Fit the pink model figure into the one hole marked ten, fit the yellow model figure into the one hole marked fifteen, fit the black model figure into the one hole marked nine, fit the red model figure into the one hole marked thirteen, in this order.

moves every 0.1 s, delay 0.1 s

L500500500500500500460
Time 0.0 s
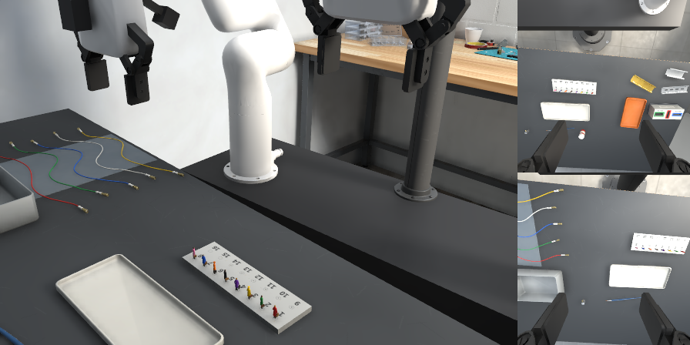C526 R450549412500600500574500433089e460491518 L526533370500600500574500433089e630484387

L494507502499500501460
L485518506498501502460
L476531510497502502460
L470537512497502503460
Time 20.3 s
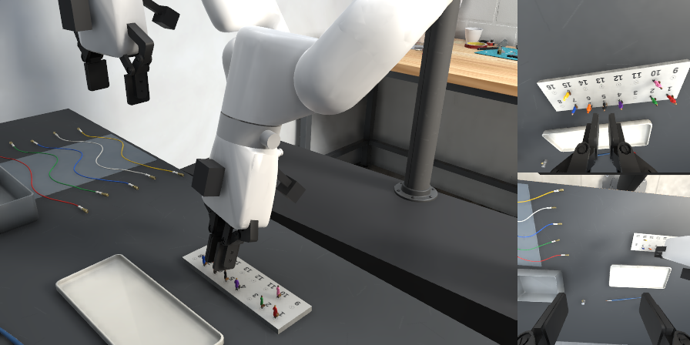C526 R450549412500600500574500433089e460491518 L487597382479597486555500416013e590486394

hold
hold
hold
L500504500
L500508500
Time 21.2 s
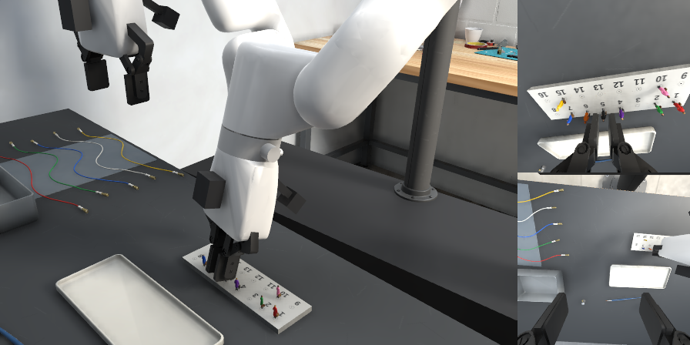C526 R450549412500600500574500433089e460491518 L486599382478597486555500417013e588487394

hold
hold
L500500500501501500500
L500500500502501501500
hold
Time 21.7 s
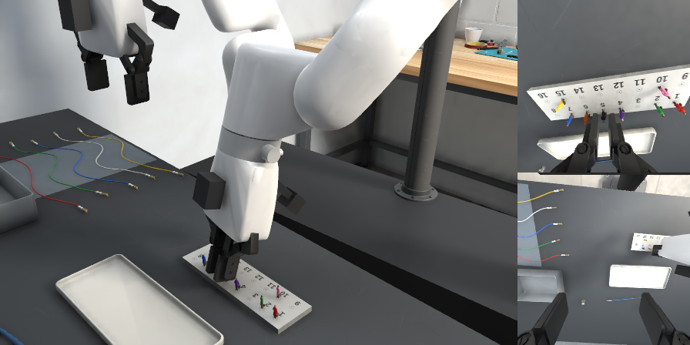C526 R450549412500600500574500433089e460491518 L486600382478597486554501416013e588487394

hold
hold
hold
L500500500500500500494
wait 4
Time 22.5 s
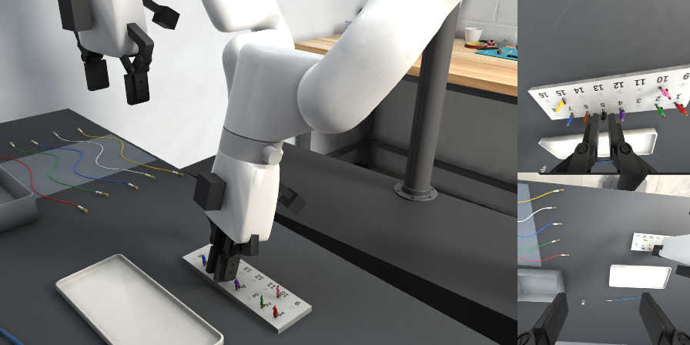C526 R450549412500600500574500433089e460491518 L486600382477597487554502416013e588487394

hold
hold
L500500500500500500497
hold
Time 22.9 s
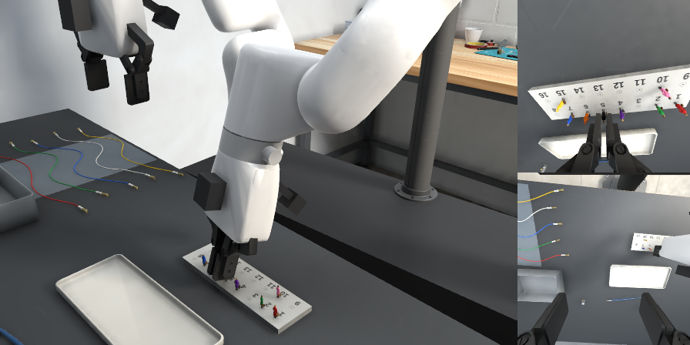C526 R450549412500600500574500433089e460491518 L486600382477597487554502416005e588487394

hold
hold
hold
L500497500
L500495500
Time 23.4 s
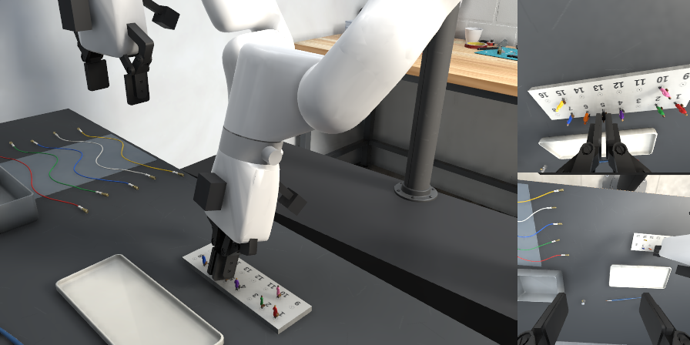C526 R450549412500600500574500433089e460491518 L486599382477597487554502416005e588487394

L500494501
L500495501
hold
hold
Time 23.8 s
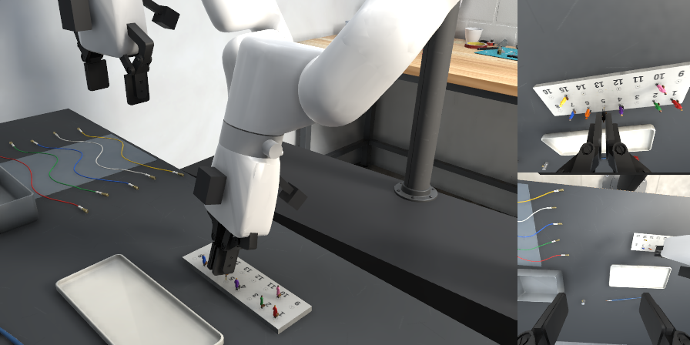C526 R450549412500600500574500433089e460491518 L486597382477597487554502416005e590486394

hold
L503493497
L508485494
L518481488499500500500
L529486483
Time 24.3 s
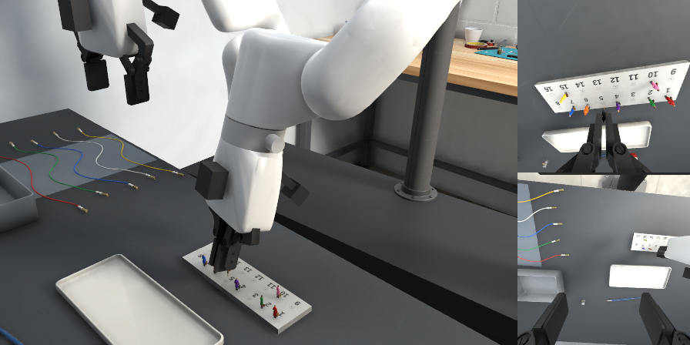C526 R450549412500600500574500433089e460491518 L488593381477596487554502416005e595485393

L536493479499500499500
L536499478499500499500
L532508481
L525512484499500499500
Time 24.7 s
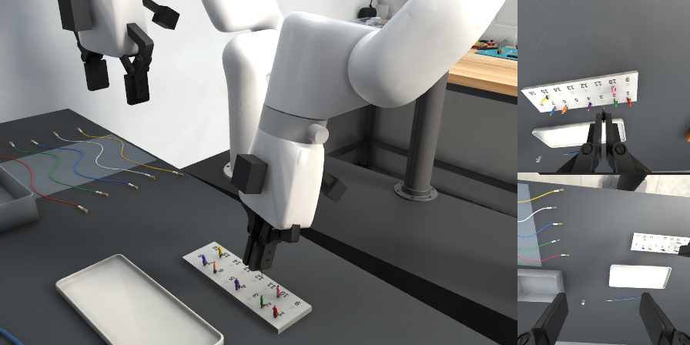C526 R450549412500600500574500433089e460491518 L502591373478597486554500416005e607482392

L515514491
L508513496
L503510497
L501506499
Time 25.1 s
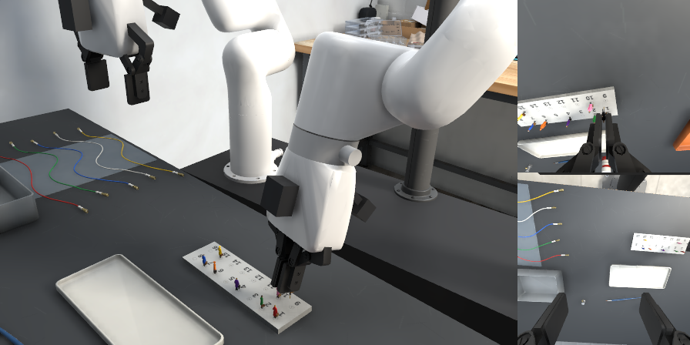C526 R450549412500600500574500433089e460491518 L508596370479597485554499416005e607482391

hold
L500501500
L500501500
hold
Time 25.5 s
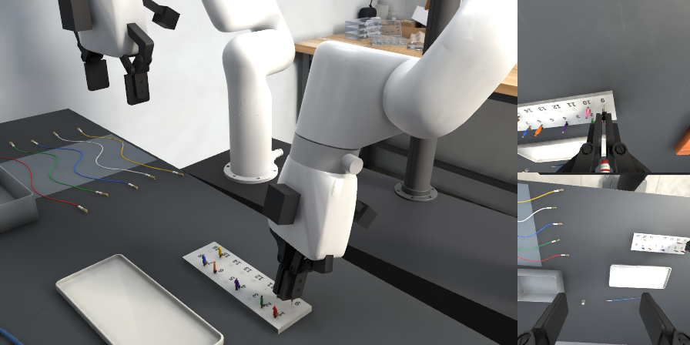C526 R450549412500600500574500433089e460491518 L508598370479597485554499416005e606482391

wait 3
L500501500
hold
L500502500
hold
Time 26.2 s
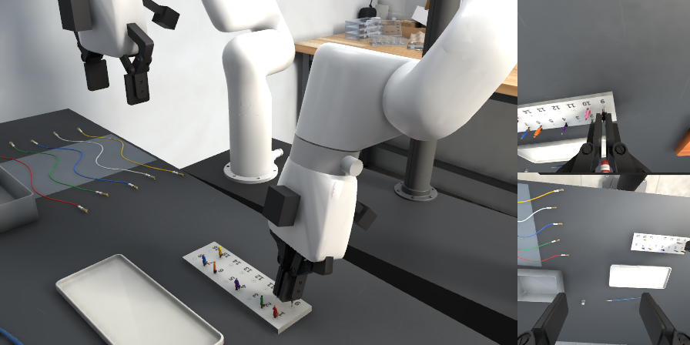C526 R450549412500600500574500433089e460491518 L508598370479597485554499416005e606483391

L500502500
hold
hold
hold
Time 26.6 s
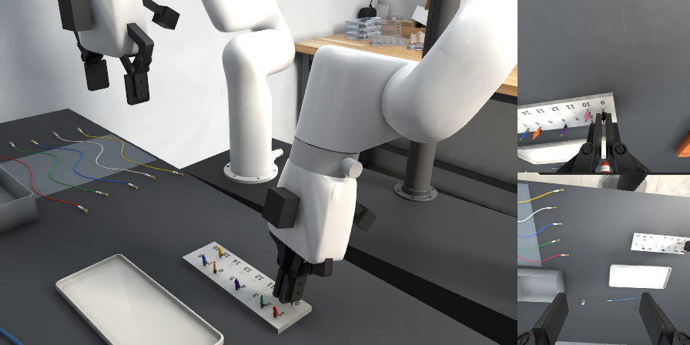C526 R450549412500600500574500433089e460491518 L508599370479597485554499416005e605483391

L500502500
L500503500
L500504500
L500502500
hold
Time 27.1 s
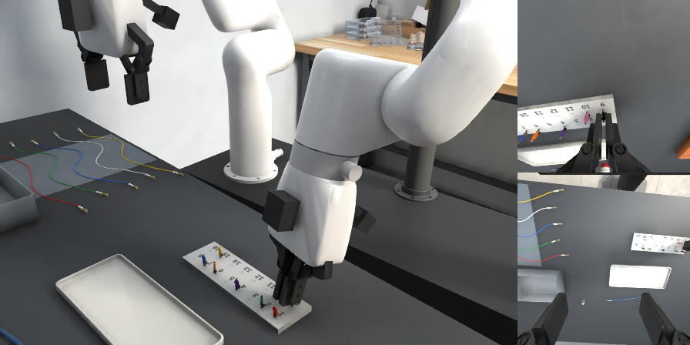C526 R450549412500600500574500433089e460491518 L508600370479597485554499416005e605483391

L500501500500500500507
hold
hold
hold
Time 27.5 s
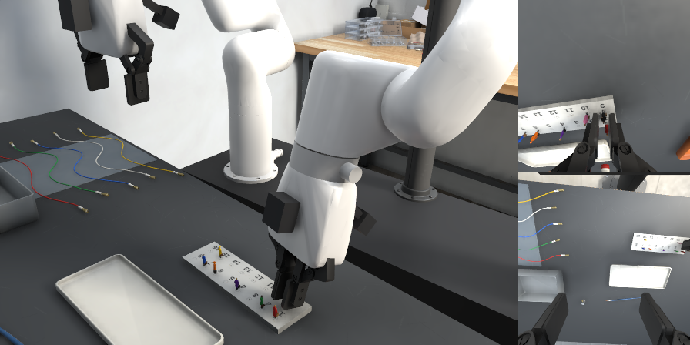C526 R450549412500600500574500433089e460491518 L508600370479597485554499416013e604483391

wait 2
L500493500500498500500
L499486499500495500500
L495485496500489501500
L493492493500485500500
L492497491500483500500
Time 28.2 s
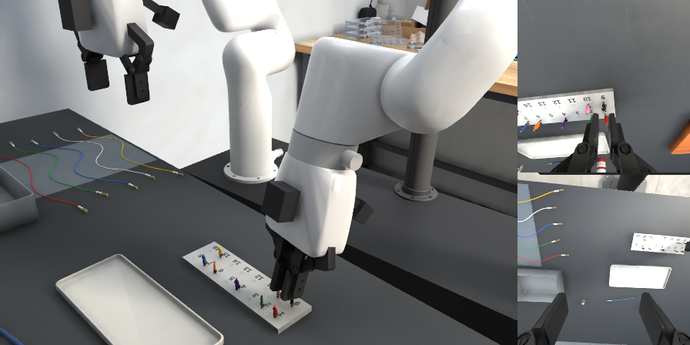C526 R450549412500600500574500433089e460491518 L507596369480596483562499422013e606483391

L491499492501482500500
L492503492501482500500
L493504493500484500500
L496504495500490500500
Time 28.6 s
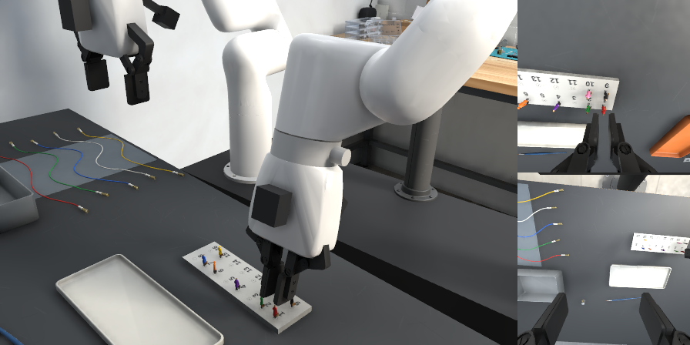C526 R450549412500600500574500433089e460491518 L504596365484597480579500439013e601483391

hold
L500500499500499500500
L500500500
hold
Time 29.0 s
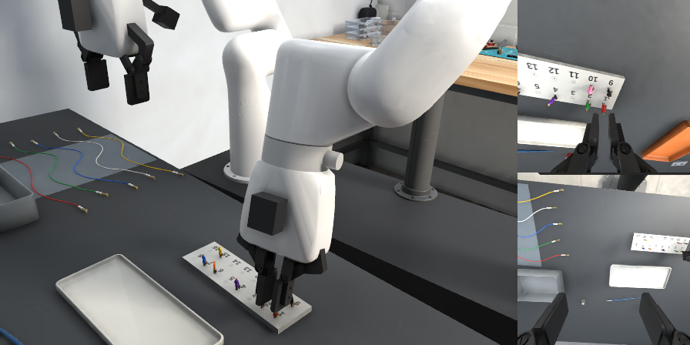C526 R450549412500600500574500433089e460491518 L503596364486597479583500445013e600484391

L500502501
L501507500
L501509500
L501508500
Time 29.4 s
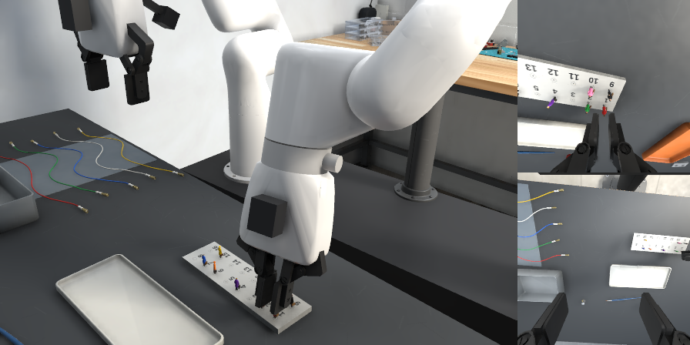C526 R450549412500600500574500433089e460491518 L503599364486597479583500445013e598484391

L500504500
hold
hold
hold
L500500500500500500494
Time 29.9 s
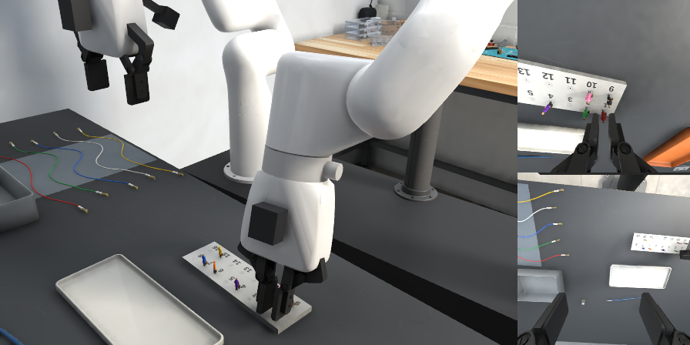C526 R450549412500600500574500433089e460491518 L503600364486597479583500445013e598484391

hold
hold
hold
L500500500500500500497
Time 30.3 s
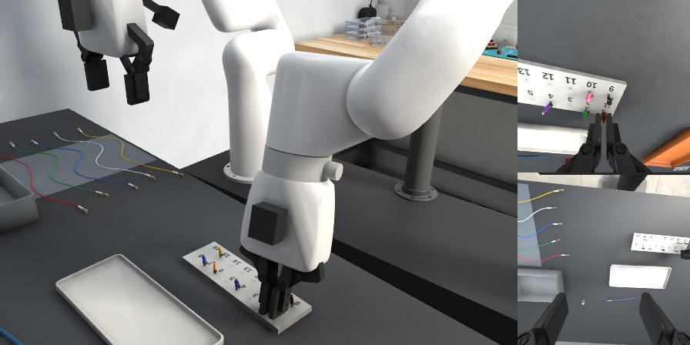C526 R450549412500600500574500433089e460491518 L503600364486597479583500445005e598484391

hold
hold
L500498500
L500496500
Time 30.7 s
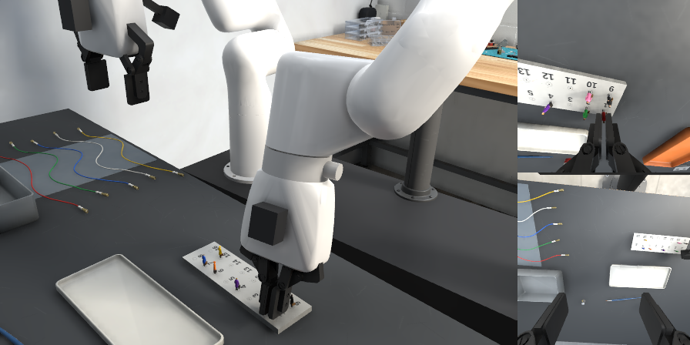C526 R450549412500600500574500433089e460491518 L503600364486597479583500445005e598484391

L500494500
L499494500
hold
hold
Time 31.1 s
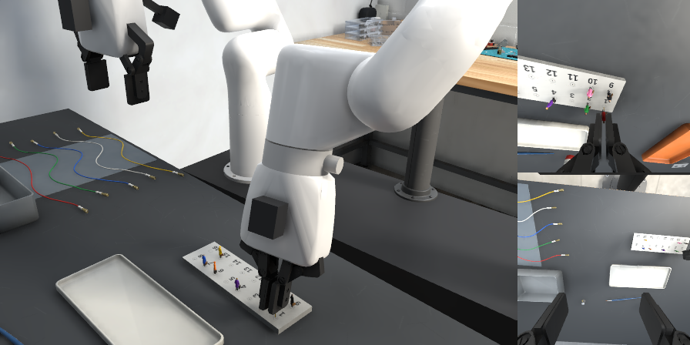C526 R450549412500600500574500433089e460491518 L503597364486597479583500445005e599484391

hold
L499492503
L497484508
L490479520
L487484531499500499500
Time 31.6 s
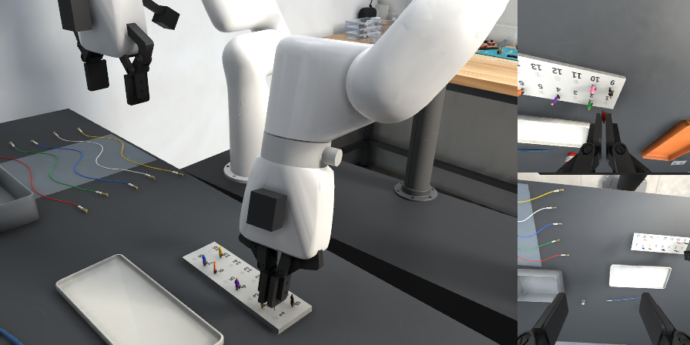C526 R450549412500600500574500433089e460491518 L502593367485597479583500445005e601483392

L482491539
L481499540
L484509534500500499500
L488514527
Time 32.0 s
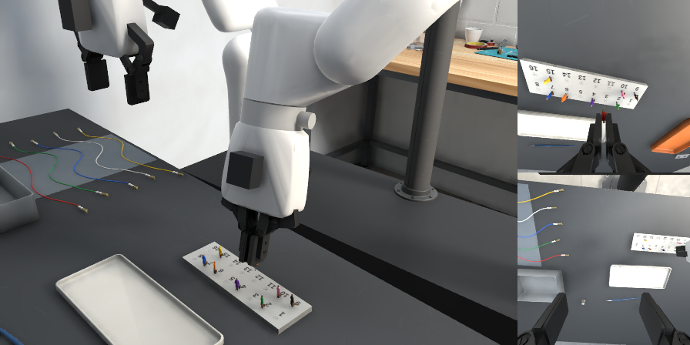C526 R450549412500600500574500433089e460491518 L495591381487597478583499445005e596484394

L493516516
L496515508
L498509503500500500500
L500505501
